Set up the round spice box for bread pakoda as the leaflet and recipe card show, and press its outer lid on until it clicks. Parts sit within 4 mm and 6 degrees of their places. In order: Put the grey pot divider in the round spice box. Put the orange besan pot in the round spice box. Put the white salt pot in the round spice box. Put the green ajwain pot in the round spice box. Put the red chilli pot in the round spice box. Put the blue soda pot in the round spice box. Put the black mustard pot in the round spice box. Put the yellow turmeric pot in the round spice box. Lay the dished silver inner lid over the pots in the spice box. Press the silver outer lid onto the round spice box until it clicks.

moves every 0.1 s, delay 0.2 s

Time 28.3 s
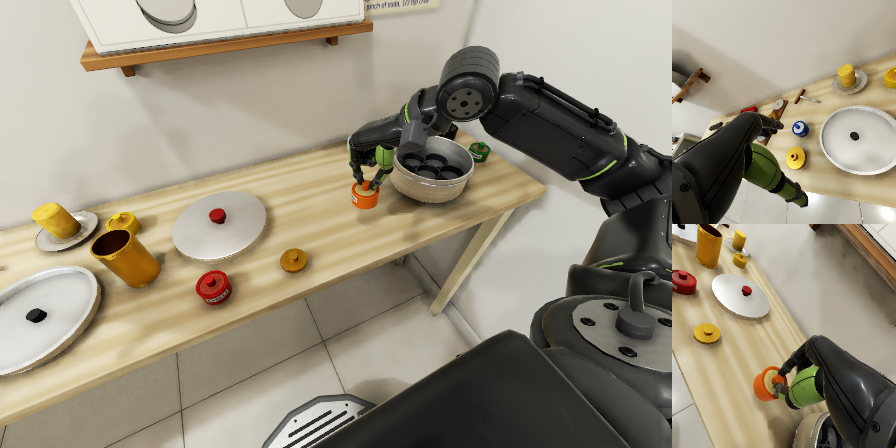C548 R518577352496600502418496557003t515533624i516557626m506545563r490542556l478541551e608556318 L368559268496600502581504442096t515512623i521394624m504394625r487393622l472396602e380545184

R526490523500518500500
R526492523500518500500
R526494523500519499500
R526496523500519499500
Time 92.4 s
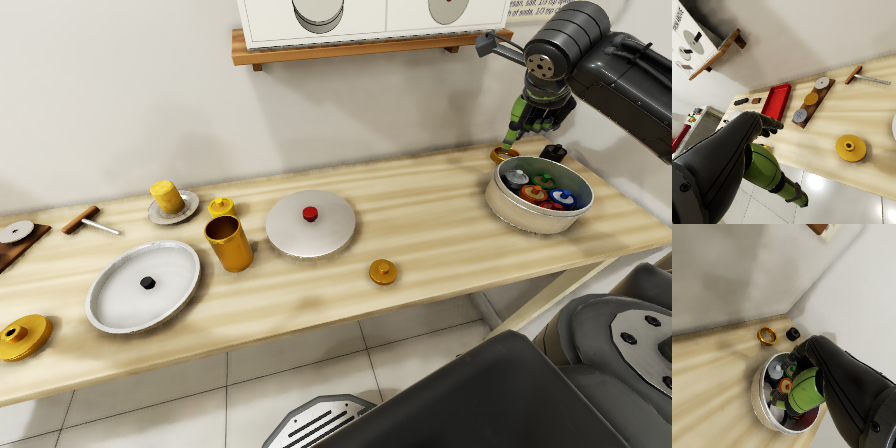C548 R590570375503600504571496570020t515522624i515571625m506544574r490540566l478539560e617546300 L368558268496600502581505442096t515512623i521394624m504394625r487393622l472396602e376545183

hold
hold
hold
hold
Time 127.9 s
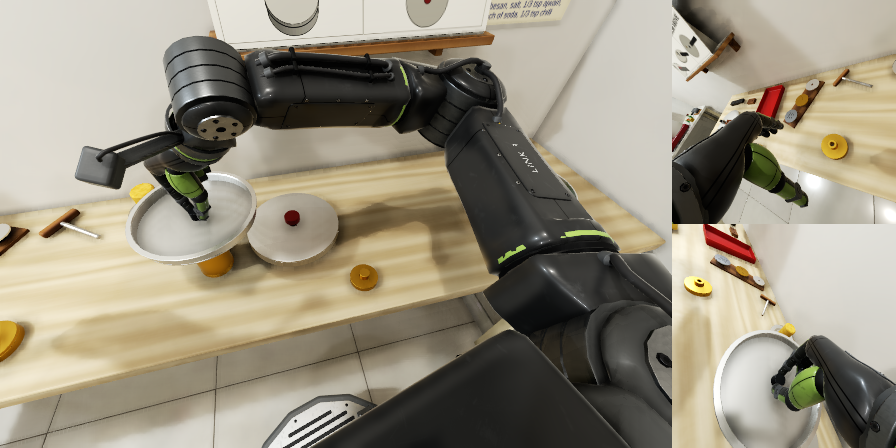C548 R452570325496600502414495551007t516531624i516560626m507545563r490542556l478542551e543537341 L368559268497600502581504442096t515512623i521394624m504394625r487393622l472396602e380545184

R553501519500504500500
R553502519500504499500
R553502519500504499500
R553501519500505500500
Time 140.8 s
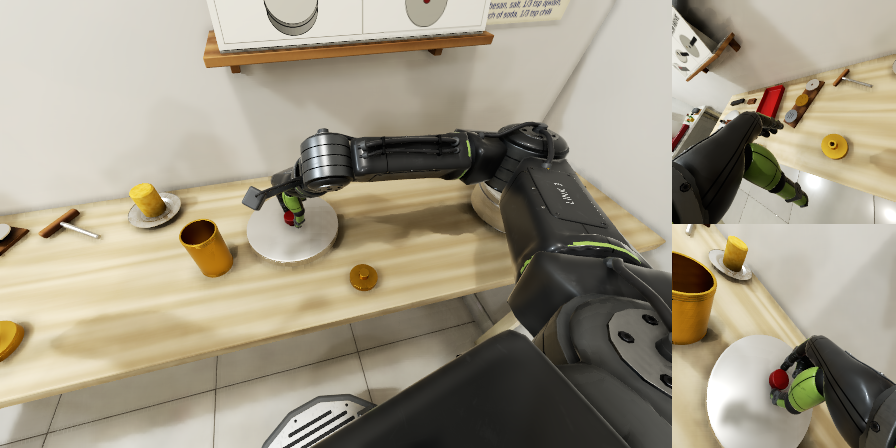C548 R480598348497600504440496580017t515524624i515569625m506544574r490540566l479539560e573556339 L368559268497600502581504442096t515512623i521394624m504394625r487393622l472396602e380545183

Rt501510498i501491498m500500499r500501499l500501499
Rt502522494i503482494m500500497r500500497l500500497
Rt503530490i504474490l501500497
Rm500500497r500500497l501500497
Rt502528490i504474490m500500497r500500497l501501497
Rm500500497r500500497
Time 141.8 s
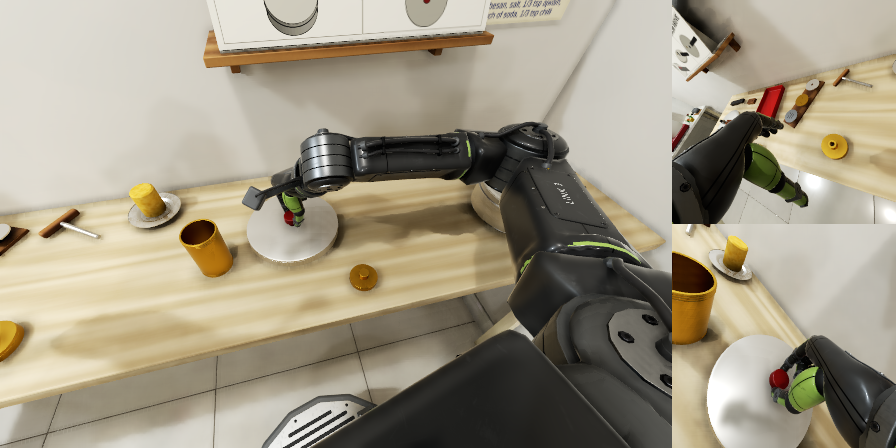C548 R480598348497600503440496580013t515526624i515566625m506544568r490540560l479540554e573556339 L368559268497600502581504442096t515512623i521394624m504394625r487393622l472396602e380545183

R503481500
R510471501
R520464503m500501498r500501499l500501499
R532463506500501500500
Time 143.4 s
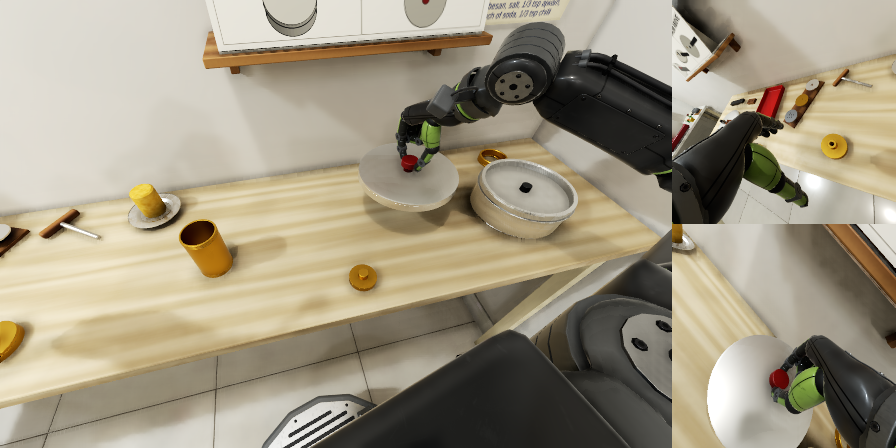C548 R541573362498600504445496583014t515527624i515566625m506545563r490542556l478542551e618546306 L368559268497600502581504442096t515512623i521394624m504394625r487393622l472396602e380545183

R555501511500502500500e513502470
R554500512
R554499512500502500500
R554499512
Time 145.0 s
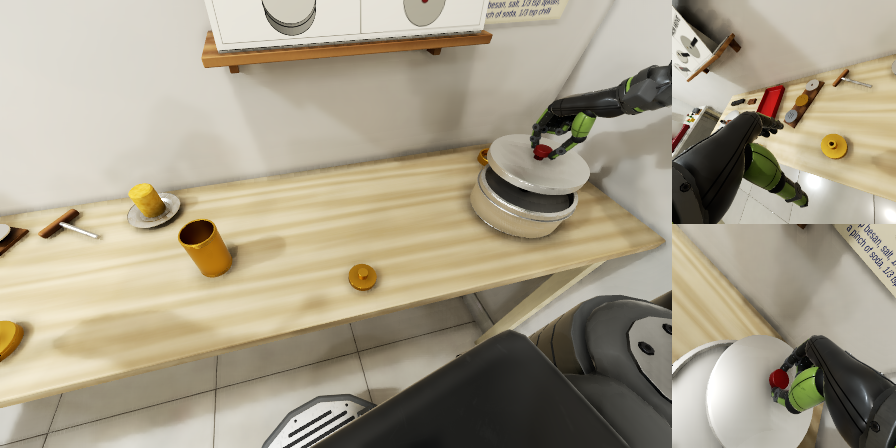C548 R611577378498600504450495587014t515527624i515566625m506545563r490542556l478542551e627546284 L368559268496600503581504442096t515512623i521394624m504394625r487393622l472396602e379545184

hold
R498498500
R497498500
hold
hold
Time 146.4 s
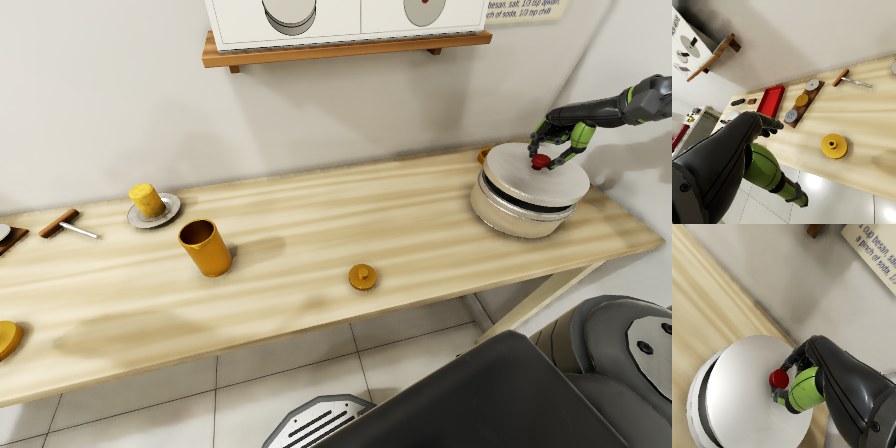C548 R606577369497600504451495587014t515527624i515566625m506545563r490542556l478542551e629546275 L368559268496600502581504442096t515512623i521394624m504394625r487393622l472396602e379545184

R499505500
R499505501
R499505500
R499505500
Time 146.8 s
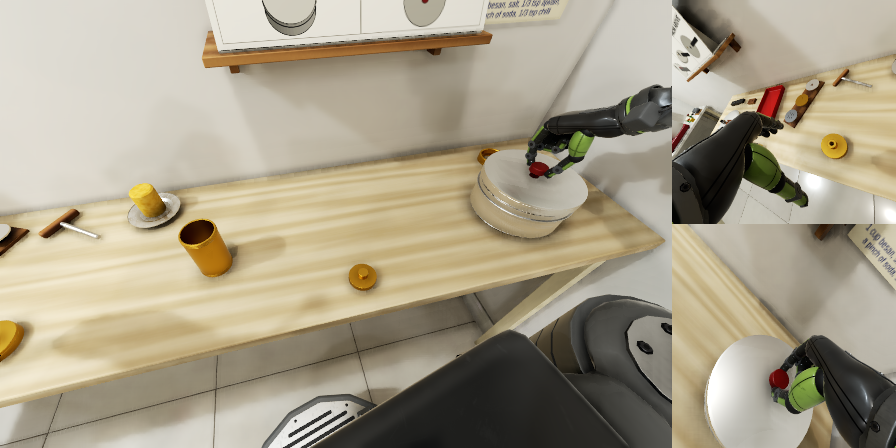C548 R605579366497600504451495587014t515527624i515566625m506545563r490542556l478542551e630546272 L368559268496600503581504442096t515512623i521394624m504394625r487393622l472396602e379545184

R499505500
R499504500
R499502500
hold
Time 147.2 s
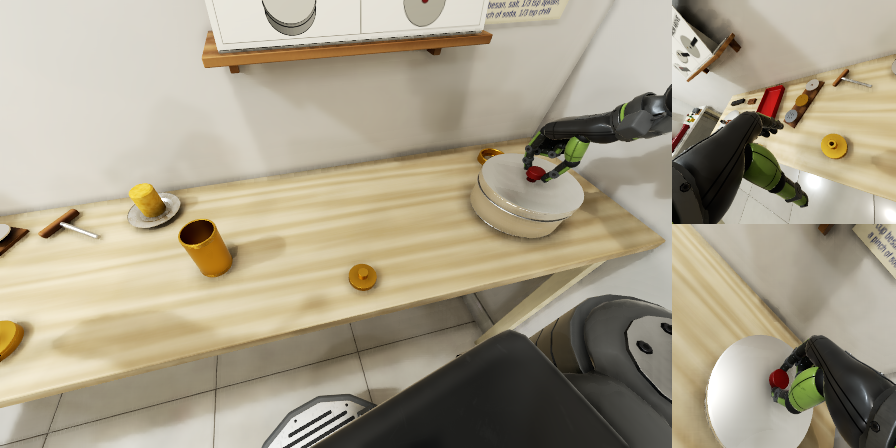C548 R605582366497600504451495587014t515527624i515566625m506545563r490542556l478542551e630546271 L368559268496600503581504442096t515512623i521394624m504394625r487393622l472396602e379545184

hold
R499503501
R499507501
R500509500500500499500
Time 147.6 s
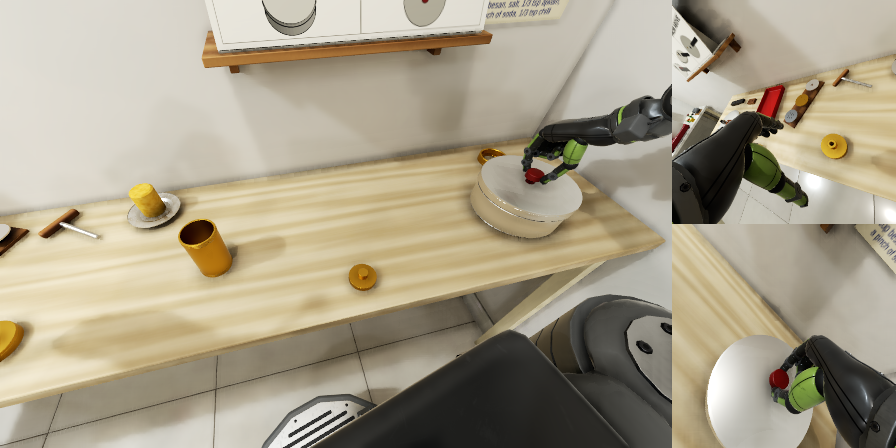C548 R605583366497600504451495587014t515527624i515566625m506545563r490542556l478542551e630546271 L368559268496600503581504442096t515512623i521394624m504394625r487393622l472396602e379545184

R500511500
R500513501
R500515501
hold
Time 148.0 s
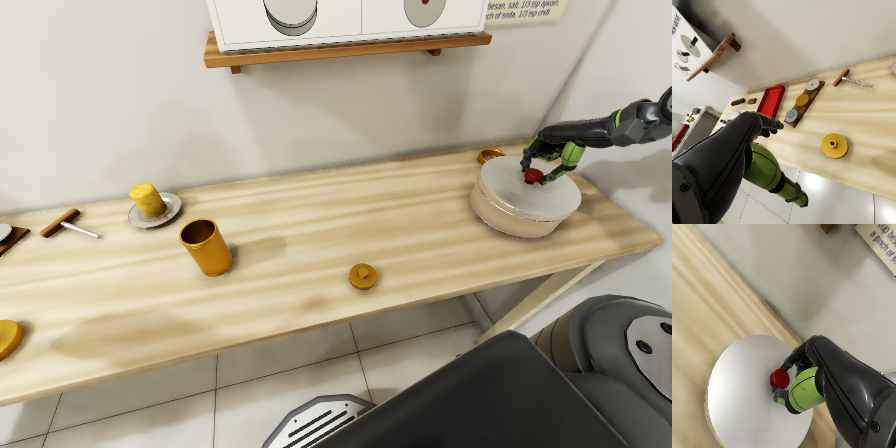C548 R605584366498600505451494587013t514527624i515566625m506545563r490542556l478542551e630546271 L368559268497600503581504442096t515512623i521394624m504394625r487393622l472396602e380545184

hold
hold
R500506501
R500500500t502522494i503480494r500501500
R500500500t501507498i501493498
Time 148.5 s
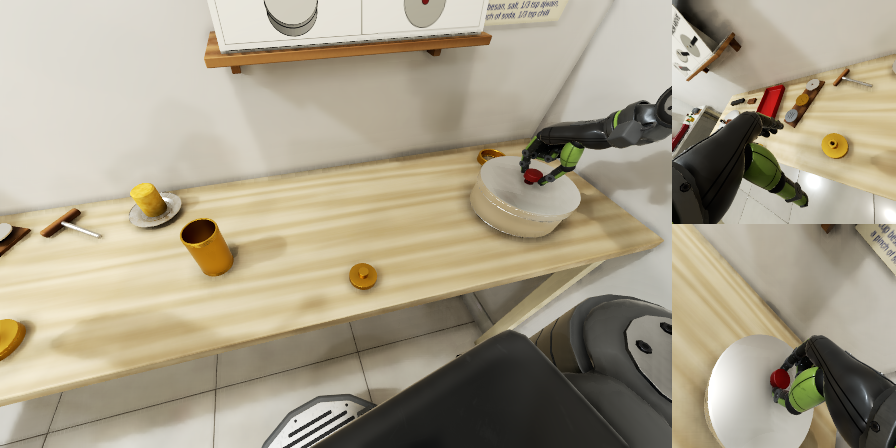C548 R605584367498600505451494587014t514527624i515566625m506545563r490542556l478542551e630546272 L368559268497600503581504442096t515512623i521394624m504394625r487393622l472396602e380545185

R500500500t500499500i500501500r500499500
Rt500497500i500503500r500499500
Rt500495500i500505500
Rt500487500i500513500m500499505r500500503l500499501
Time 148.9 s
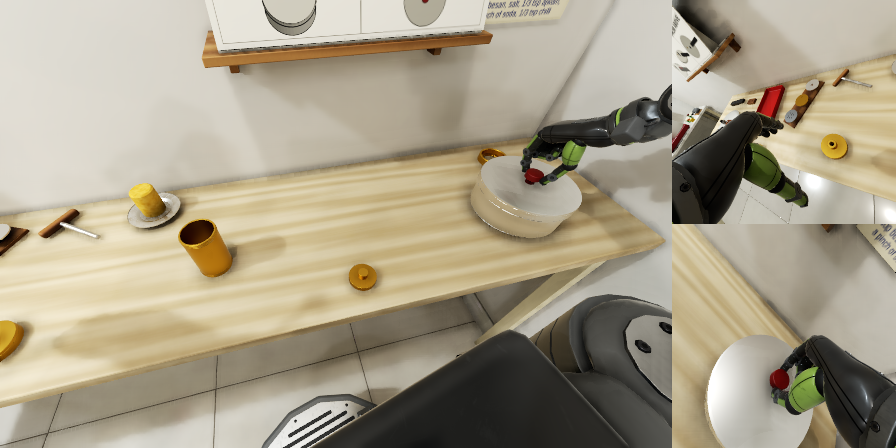C548 R604584366498600504451495587016t514525624i515567625m506545563r490542556l478542551e630546271 L368559268496600502581504442096t515512623i521394624m504394625r487393622l472396602e379545184

Rt500489500i500513500m500498507r500499504l500498505
Ri500508500m500498508r500499507l500499504
Rt500498500m500500506l500499503
Rt501500500m500501504r500500504l500500502
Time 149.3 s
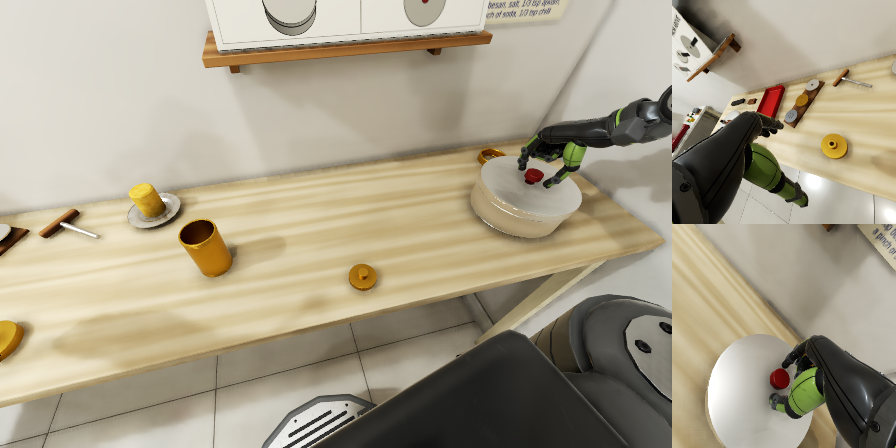C548 R605584366498600504451495587031t514515624i515578625m506543567r490541559l478540553e630546271 L368559268496600503581504442096t515512623i521394624m504394625r487393622l472396602e379545184

Rm500501503r500500502
R499493501r500500502l501500502
R499486501r500500502
R500476500l501500502
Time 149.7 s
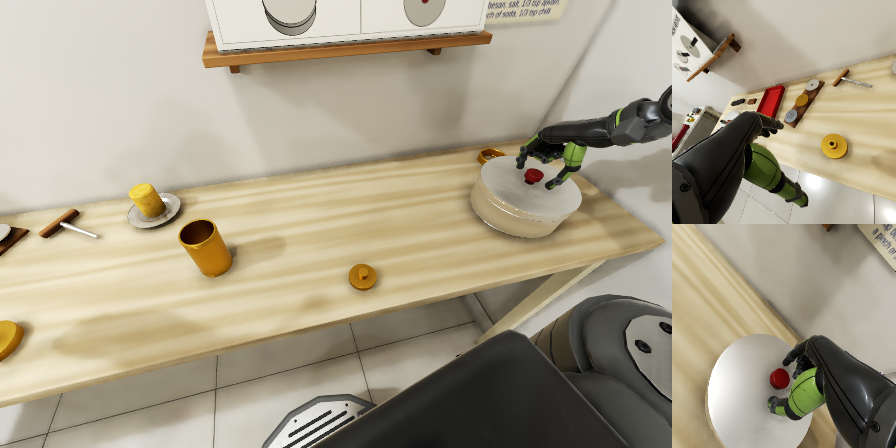C548 R605584366498600504451496587034t515513624i515581625m506544574r490540564l478540557e630546271 L368559268496600503581504442096t515512623i521394624m504394625r487393622l472396602e379545184

R502469498e500503504
R509464494
R518464489l500499501
R527472483
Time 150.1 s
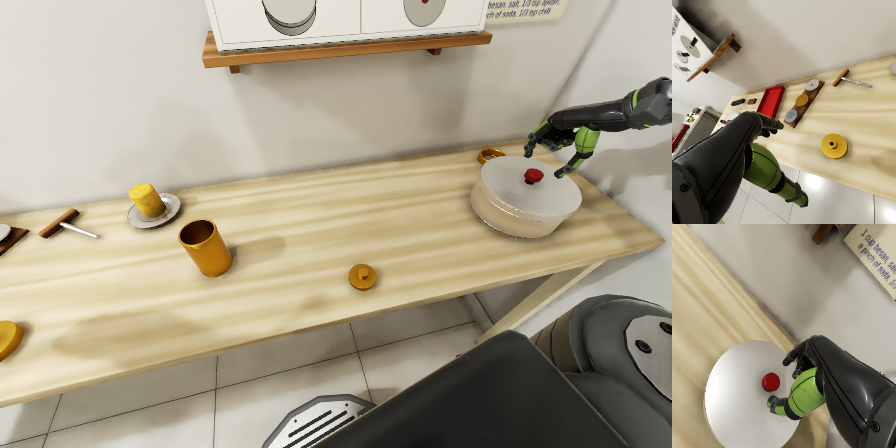C548 R605575365498600504451495587034t515513624i515581625m506544574r490540566l479540559e630546272 L368559268496600503581504442096t515512623i521394624m504394625r487393622l472396602e379545184

R532481480
R532487480
R527490484
R520494488
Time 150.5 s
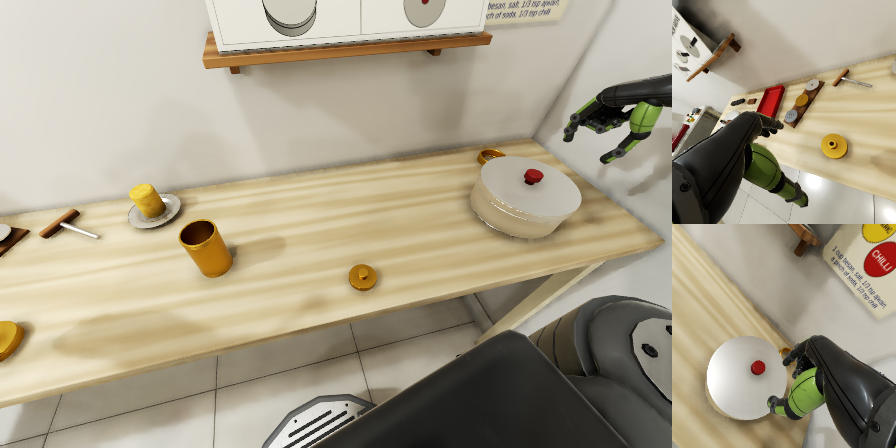C548 R618562358498600504451495587034t515513624i515581625m506544574r490540566l479539560e630546268 L368559268496600503581504442096t515512623i521394624m504394625r487393622l472396602e379545184

R512496493
R505498497
R501499500
hold
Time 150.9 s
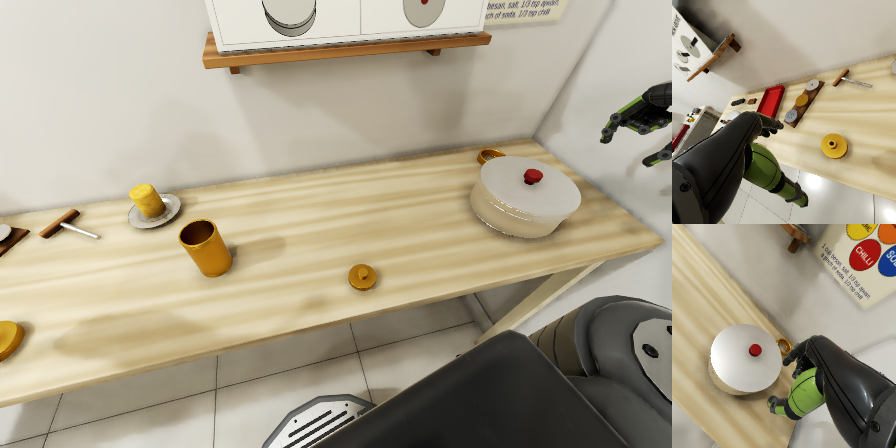C548 R626560353498600504451495587034t515513624i515581625m506544574r490540566l479539560e630546267 L368559268496600503581504442096t515512623i521394624m504394625r487393622l472396602e379545184

R499499501
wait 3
R499500502
hold
hold
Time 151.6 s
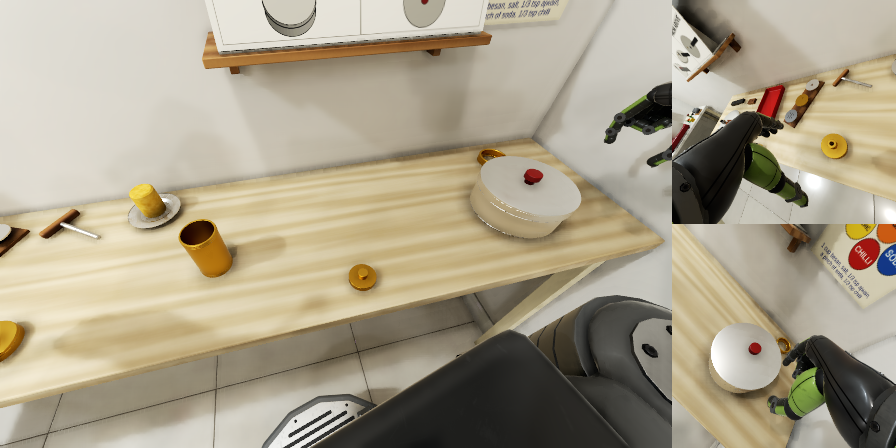C548 R626560353498600504451496587034t515513624i515581625m506544574r490540566l479539560e630546267 L368559268496600503581504442096t515512623i521394624m504394625r487393622l472396602e379545184

hold
hold
hold
hold
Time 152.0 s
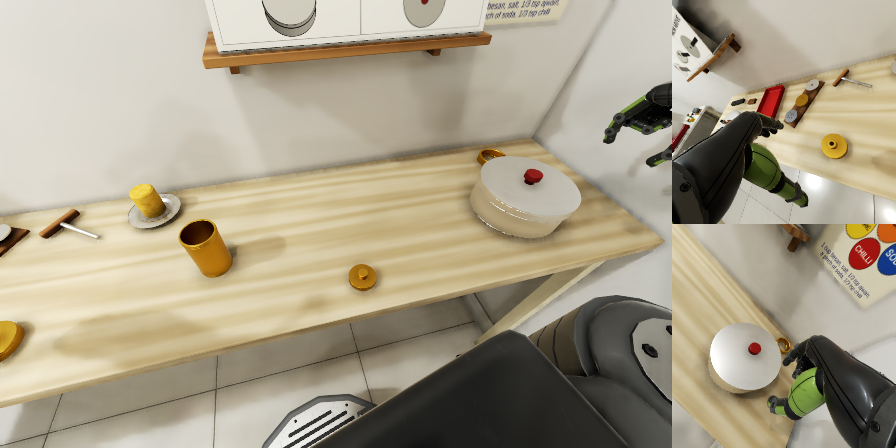C548 R626560353498600504451496587034t515513624i515581625m506544574r490540566l479539560e630546267 L368559268496600503581504442096t515512623i521394624m504394625r487393622l472396602e379545184

hold
hold
hold
hold
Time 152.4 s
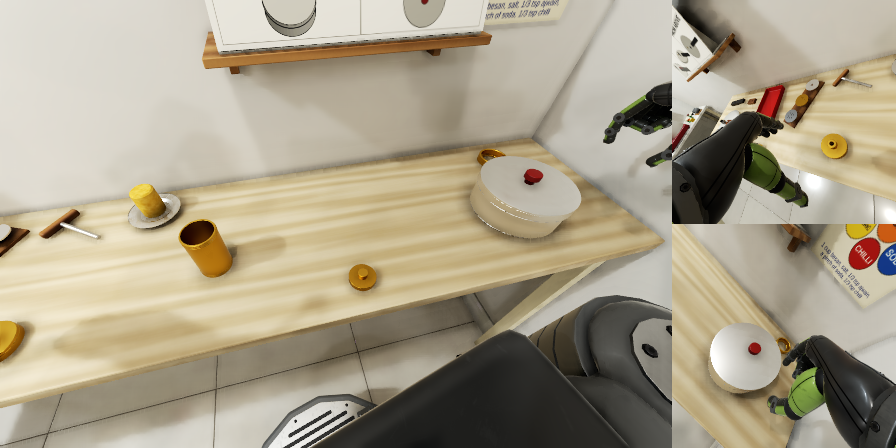C548 R626560353498600504451496587034t515513624i515581625m506544574r490540566l479539560e630546267 L368559268496600503581504442096t515512623i521394624m504394625r487393622l472396602e379545184

done
